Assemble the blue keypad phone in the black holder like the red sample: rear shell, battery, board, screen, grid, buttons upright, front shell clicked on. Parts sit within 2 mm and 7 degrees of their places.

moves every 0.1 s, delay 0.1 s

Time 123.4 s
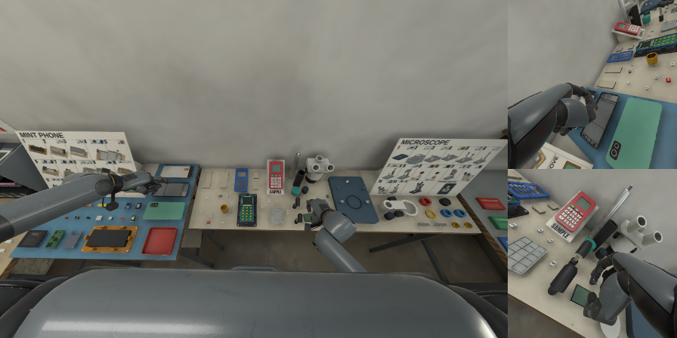C556 R564679314501600500504500600006t518529607i525560608m506544573r487540565e593605209 L397654327500600500442500418000t535423595i530390621m506460565r487463559e372553238

R502511500500501501500t500490501
R501506500t500494500
Rt500498499
Rt500499499
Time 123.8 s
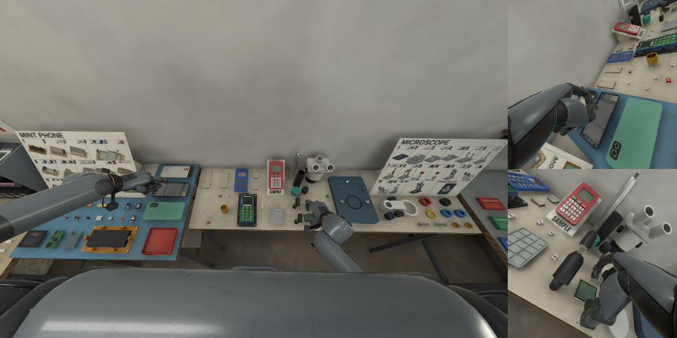C556 R565684314500600500505500600026t517517608i527575609m506544575r487540567e591607209 L397654327500600500442500418000t535423595i530390621m506460565r487463559e372553237

hold
R500500501
R500502501
R500505502501500499500
R500506502
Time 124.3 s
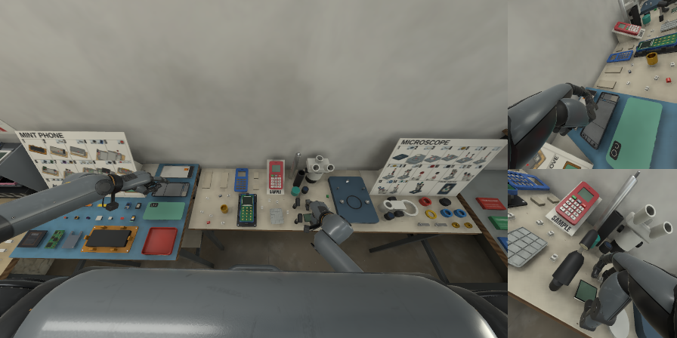C556 R565685314500600500505500600027t517517607i527576609m506544575r487540567e591607209 L397654327500600500442500418000t535423595i530390621m506460565r487463559e372553237

R500505500
R500505500
R500506500
R500500499
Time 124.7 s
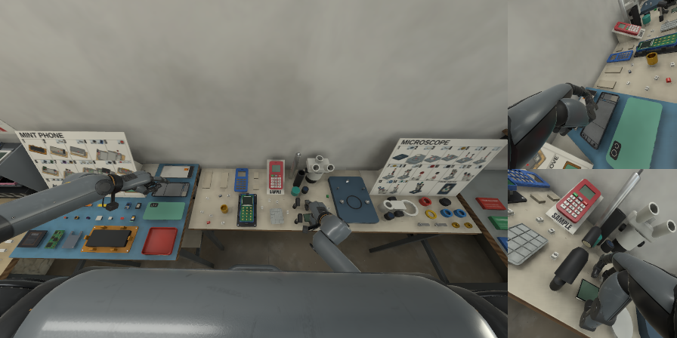C556 R565687315501600501505499600027t517517607i527576609m506544575r487540567e589608210 L398654327500600500442500418000t535423595i530390621m506460565r487463559e373553238

R501500499
hold
hold
hold
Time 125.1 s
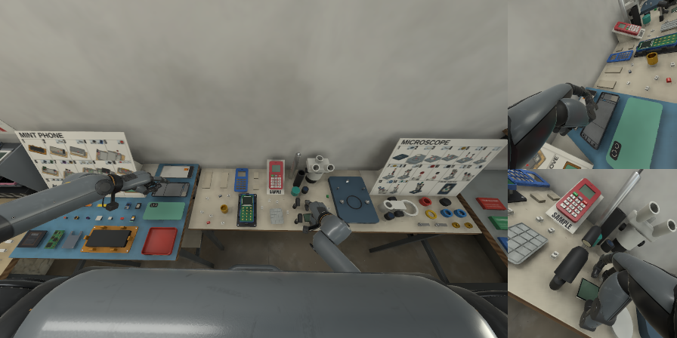C556 R565687314501600500505500600027t517516607i527576609m506544575r487540567e589608210 L397654327500600500442500418000t535423595i530390621m506460565r487463559e372553237

hold
hold
hold
hold
R500502500
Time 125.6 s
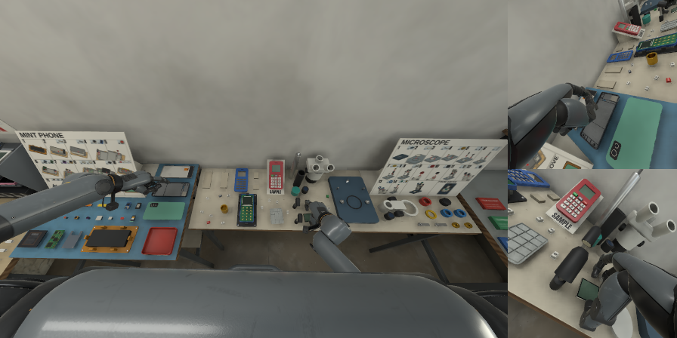C556 R565687314501600501505499600027t517516607i527576609m506544575r487540567e589608210 L397654327500600500442500418000t535423595i530390621m506460565r487463559e372553237

R500504500
R500505500
R500506500
R500500500
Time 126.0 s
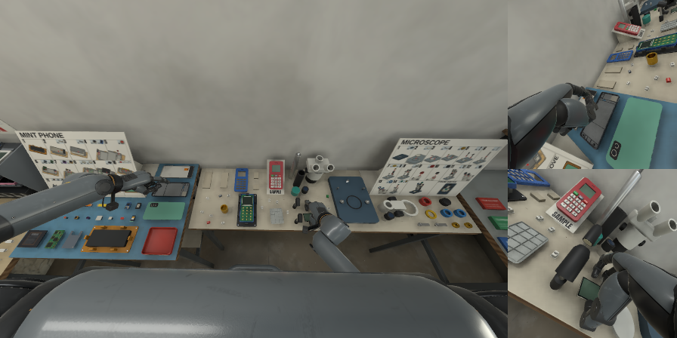C556 R565688315501600501505499600027t517516607i527576608m506544575r487540567e589608210 L398654327500600500442500418000t535423595i530390621m506460565r487463559e373553238

hold
hold
hold
Ri500501501
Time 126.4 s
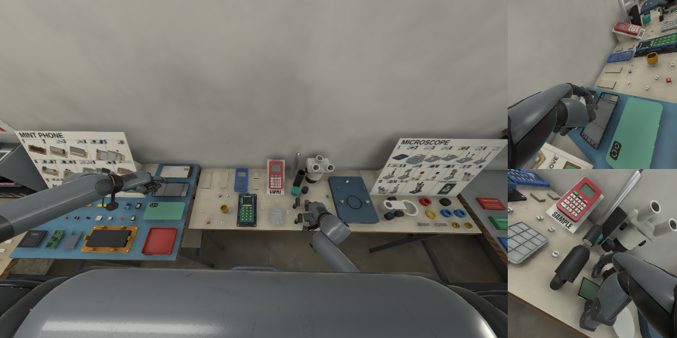C556 R565688314500600500505499600027t517516607i527575608m506544575r487540567e589608210 L397654327500600500442500418000t535423595i530390621m506460565r487463559e372553237

hold
hold
R500500500
hold
hold
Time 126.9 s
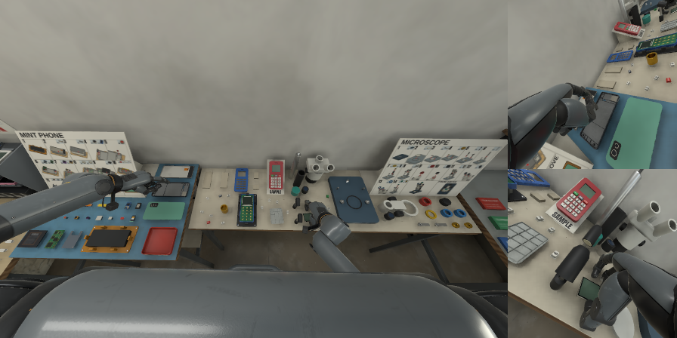C556 R565688314501600501505499600027t517516607i527576609m506544575r487540567e589608210 L397654327500600500442500418000t535423595i530390621m506460565r487463559e372553237

R500500499
R500500498
Ri500501500
hold
hold
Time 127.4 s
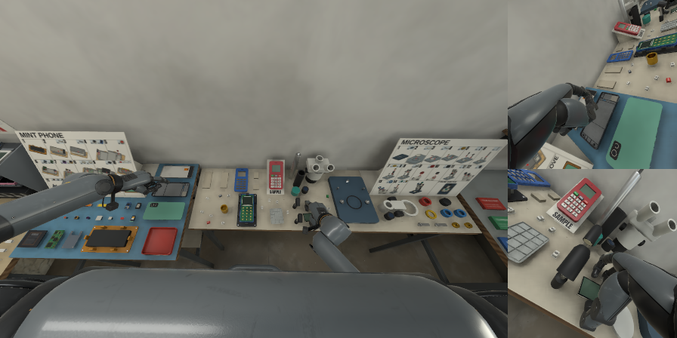C556 R565688314501600501505499600028t517516607i527577609m506544575r487540567e589608209 L397654327500600500442500418000t535423595i530390621m506460565r487463559e372553238

Rt500506500i500494500
Rt500511500i499488500
Rt500511500i499488500
Rt500508500
R500501499t501498499i500499498
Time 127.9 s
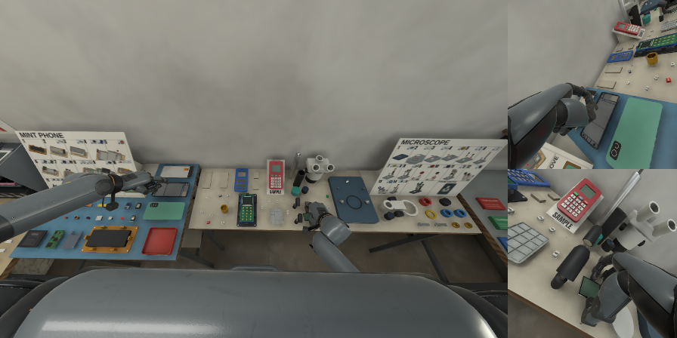C556 R565687314501600501505499600019t517522608i526570610m506544575r487540567e589608209 L398654327500600500442500418000t535423595i530390621m506460565r487463559e372553238

Rt501500498i500497497m500500497r500500497
hold
Rt501504499i500496499m500500497r500500497
Rt500504500m500500497r500500497
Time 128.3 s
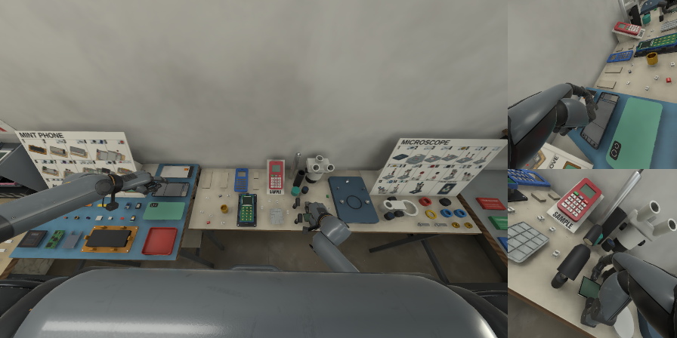C556 R565688314501600501505499600020t517521607i526569608m506544572r487540564e589608209 L397654327500600500442500418000t535423595i530390621m506460565r487463559e372553237

Rt500503500m500500497r500500497
Rm500500497r500500497
R500500501m500500497r500500497
R500499501
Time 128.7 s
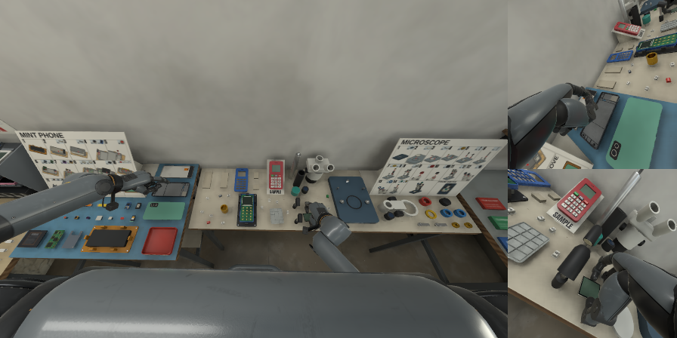C556 R565687314501600501505499600019t517521608i526569609m506544569r487540561e589608209 L398654327500600500442500418000t535423595i530390621m506460565r487463559e373553238

R500497500m500500497r500501498
R500495500
R500494500
R500493500
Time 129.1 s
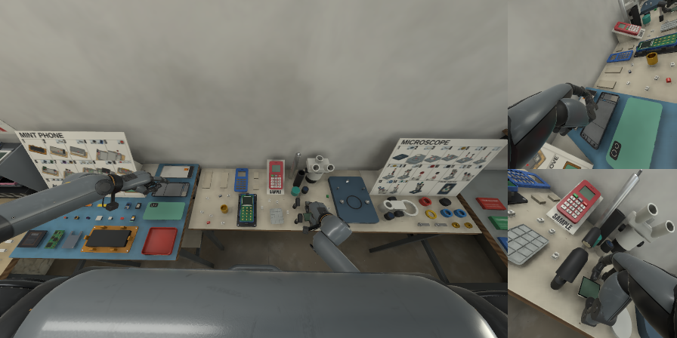C556 R565686314501600501505499600019t517521608i526569609m506544566r487541558e589607209 L397654327500600500442500418000t535423595i530390621m506460565r487463559e372553237

R500495500
hold
R500499500
hold
hold
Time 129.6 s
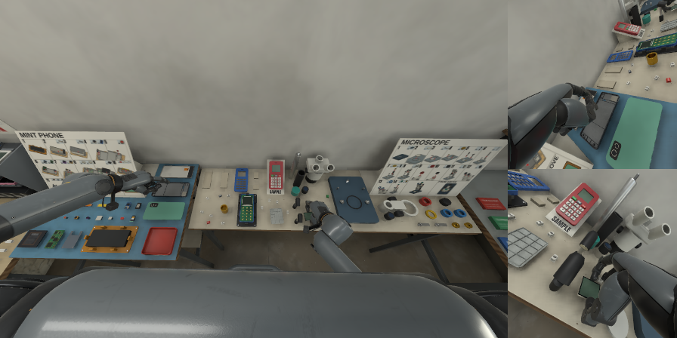C556 R565684314501600501505499600019t517521608i526569609m506544565r487541558e590607209 L397654327500600500442500418000t535423595i530390621m506460565r487463559e372553237

R500491500
R500481500
R499471500
R497462501
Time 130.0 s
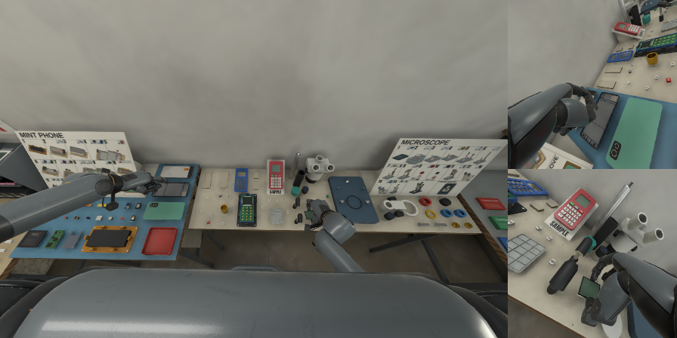C556 R565679314501600501505499600019t517521608i526569609m506544565r487541558e591606208 L397654327500600500442500418000t535423595i530390621m506460565r487463559e372553237

R493455502
R488453504e510496505
R476462506499501500500e500505512
R464473510e488516519
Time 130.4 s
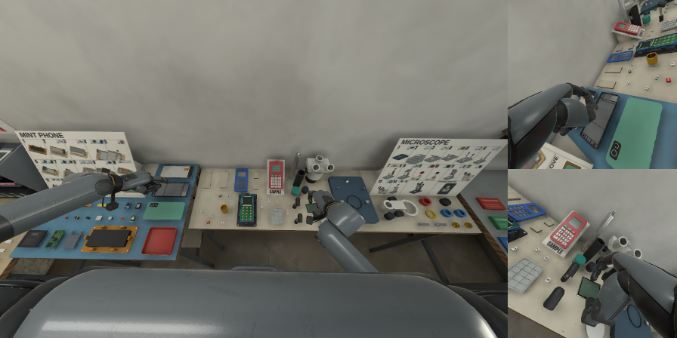C556 R561661315501600501505499600019t517521608i526569609m506544565r487541558e596603208 L397654327500600500442500418000t535423595i530390621m506460565r487463559e372553238

R456486512500502500500e478523523
R451495513500502500500
R449499513500502500500
R450500513
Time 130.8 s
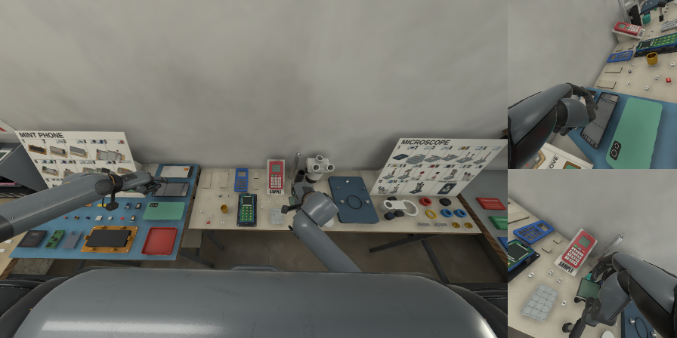C556 R540654320501600500508499600019t517521608i526569609m506544565r487541558e587612217 L398653327500600500442500418000t535423595i530390621m506460565r487463559e372553237

R451500513500501500500
R450499513500502500500
R450499512500502501500e467509528
R450501512500501501500t501503498i500496499r500501499e475505533
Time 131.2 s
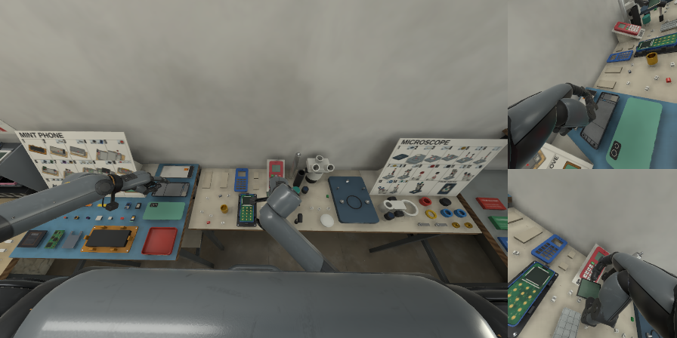C556 R521654325501600500511500599019t517521608i526569609m506544565r487541558e572619229 L397653327500600500442500418000t535423595i530390621m506460565r487463559e372553237

R452506512500501500500e486501542
R457513511500501500500e494498546
R468529508500501501500e503495542
R482541504500501501500e505495528
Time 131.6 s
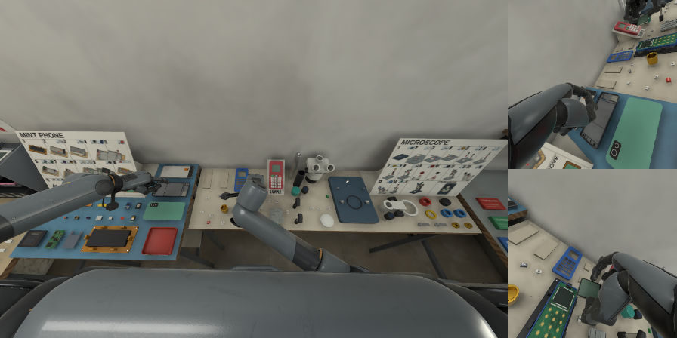C556 R500657331501600500513500599019t517522608i526570610m506544565r487542558e564620247 L398654327500600500442500418000t535423595i530390621m506460565r487463559e373553238

R493542502e501497512
R497536500e498499502
R499526499
R500516499
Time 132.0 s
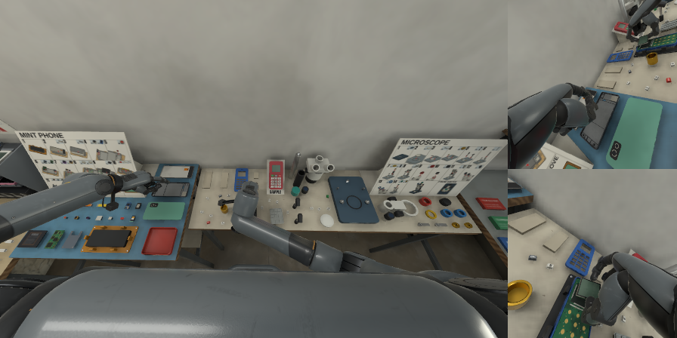C556 R495676332501600500514499599019t517522608i526570610m506544565r487542557e564619254 L397654327500600500442500418000t535423595i530390621m506460565r487463559e372553237

R501508499
hold
R501500500
hold
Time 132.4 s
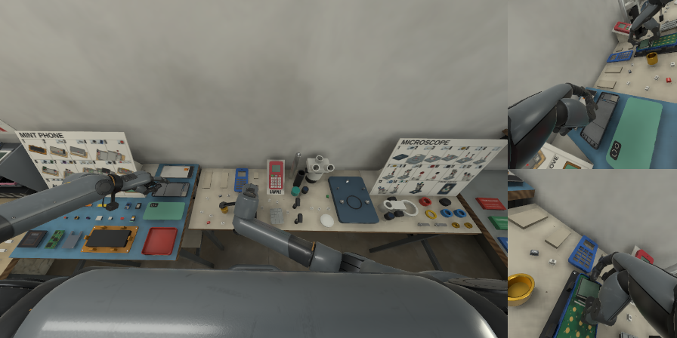C556 R495679332500600500513500599019t517522608i526570610m506544565r487542557e564619254 L397654327500600500442500418000t535423595i530390621m506460565r487463559e372553237

hold
R501499500500501502500
R502499499500502505500
R503500499500502507500
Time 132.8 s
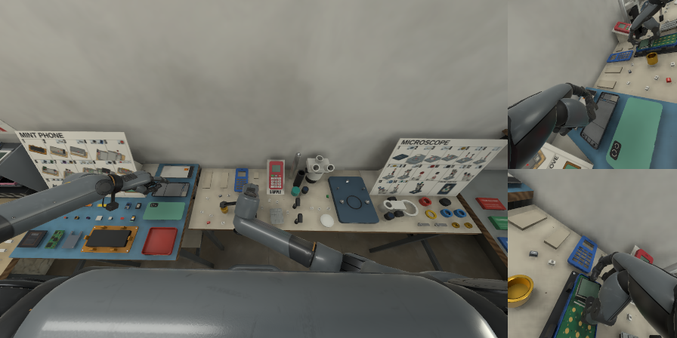C556 R495678332498600500515500599019t517522608i526570610m506544565r487542557e564619254 L398654327500600500442500418000t535423595i530390621m506460565r487463559e373553237

R504500499500502508500
R503499499500502507500
R502500499500501505500
hold
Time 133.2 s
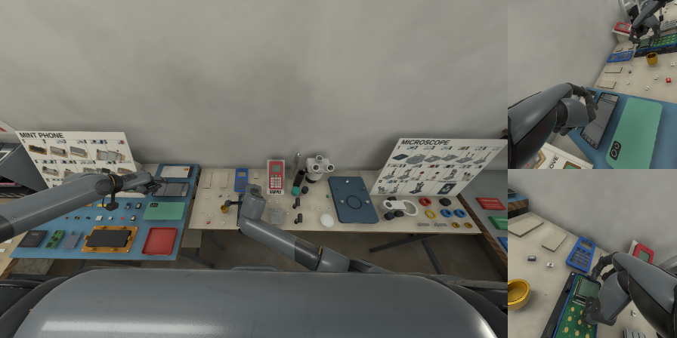C556 R496678332487599501517501598019t517522608i526570610m506544565r487542557e567619250 L397654327500600500442500418000t535423595i530390621m506460565r487463559e372553238

R500500500
hold
hold
R500500500500500502500
R500502499502500506500
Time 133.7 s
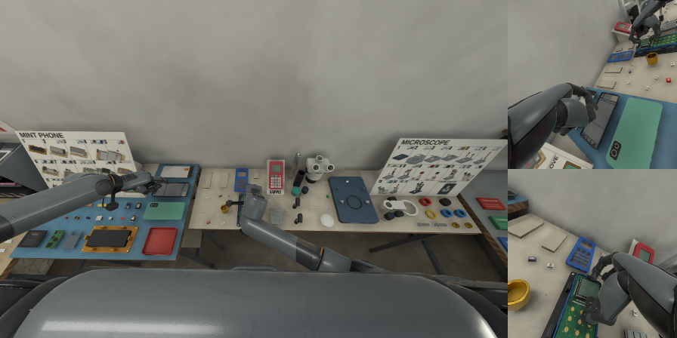C556 R496678332486599501517502599019t517522608i526570610m506544565r487542557e568619250 L398654327500600500442500418000t535423595i530390621m506460565r487463559e372553237

R501504499502500506500
R501505499501500503500
R501505500
R500506500
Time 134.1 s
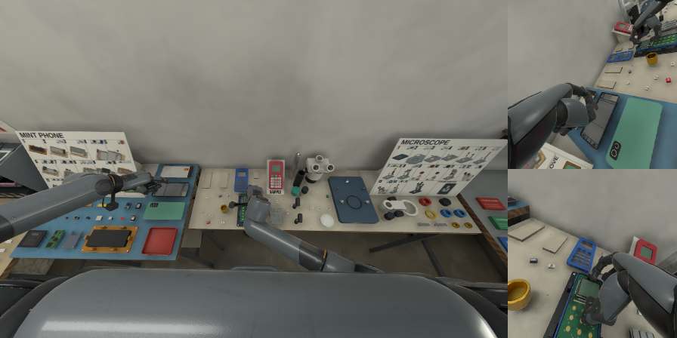C556 R496680331480598503517501599019t517522608i526570610m506544565r487542557e569619248 L397654327500600500442500418000t535423595i530390621m506460565r487463559e372553238

R500506500
R500500500
hold
hold
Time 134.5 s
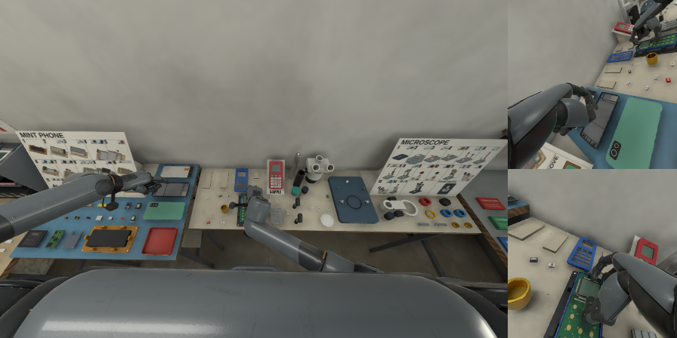C556 R496681332480598503517501599019t517522607i526570609m506544565r487542557e569619248 L397654327500600500442500418000t535423595i530390621m506460565r487463559e372554238

hold
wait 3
R501500501
R501500502
R500501501
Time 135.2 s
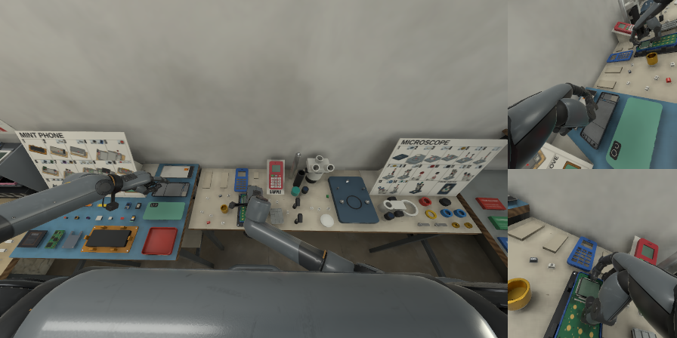C556 R496681332480598503517501599019t517522607i526570610m506544565r487542557e569619248 L398654327500600500442500418000t535423595i530390621m506460565r487463559e372553238

R498501500
R498500499
R500500498
R501501498
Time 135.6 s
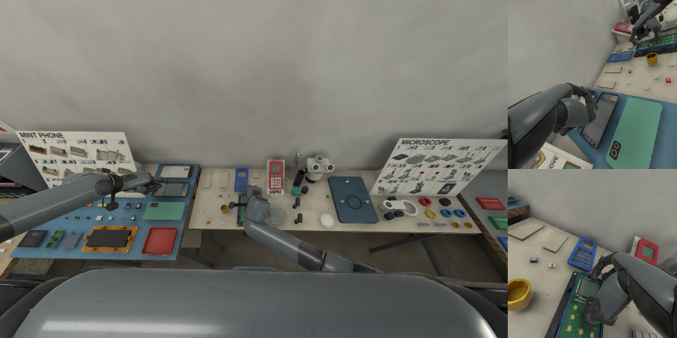C556 R495681332480598503517501599019t517522608i526570610m506544565r487542557e569619248 L397654327500600500442500418000t535423595i530390621m506460565r487463559e372553238

R503501498
R503500500
R502500502
R500501503
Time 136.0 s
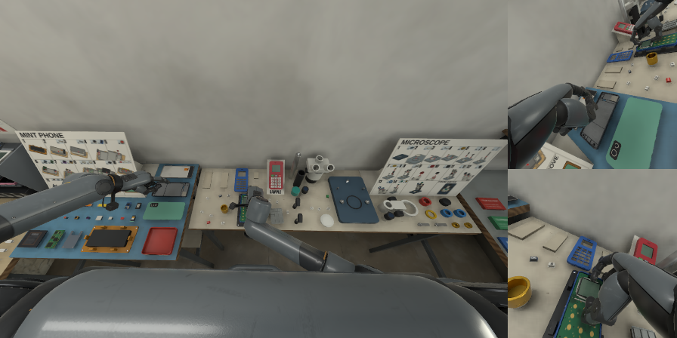C556 R496681331480598503517501599019t518522608i526570610m506544565r487542557e570619247 L398654327500600500442500418000t535423595i530390621m506460565r487463559e373554238

R499501503
R499500501
R499500499
hold
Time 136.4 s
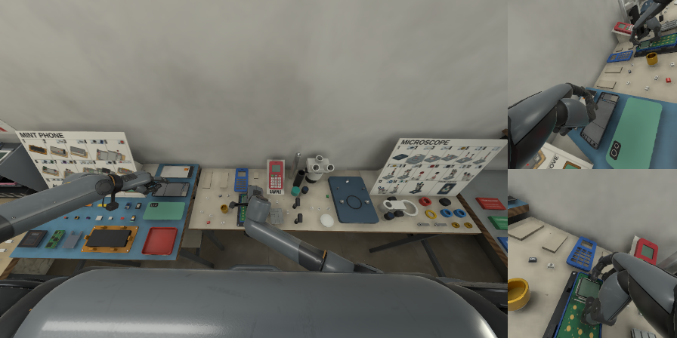C556 R496681332480598503517501599019t517522608i526569609m506544565r487542557e569619248 L397654327500600500442500418000t535423595i530390621m506460565r487463559e372554238

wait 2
Rt500501499i500497499
Rt500501500i500499500
Rt500499500i500501500
Rt500498500i500502500
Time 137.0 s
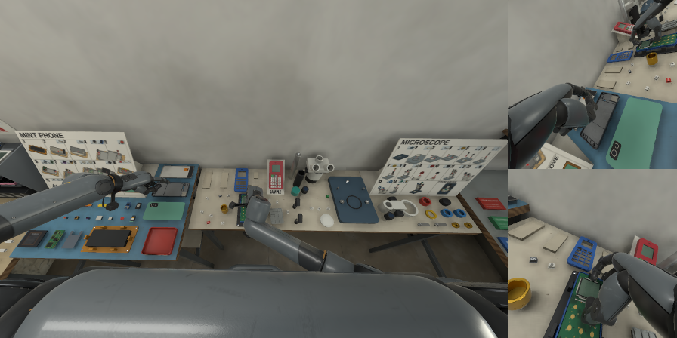C556 R496681331480598503517501599019t517522608i526570610m506544565r487542557e569619248 L397654327500600500442500418000t535423595i530390621m506460565r487463559e372553238

Rt500497500i500503500
Rt500496500i500504500
Rt500498500i500504500
hold
